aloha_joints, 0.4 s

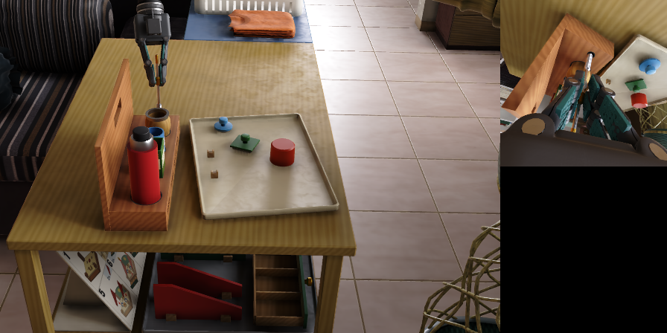R joints 95 24 73 47 140 85 82, 962 -136 153, -23 54 -81, -91 -42 -3, 10. Torso joints 593. Camera 502 1185 838, 14 -82 -56, -98 -19 3
[1.664, 0.421, 1.272, 0.827, 2.440, 1.477, 1.428, 0.09, 0.593]

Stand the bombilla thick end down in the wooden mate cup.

[1.655, 0.423, 1.270, 0.831, 2.437, 1.467, 1.423, 0.00, 0.593]
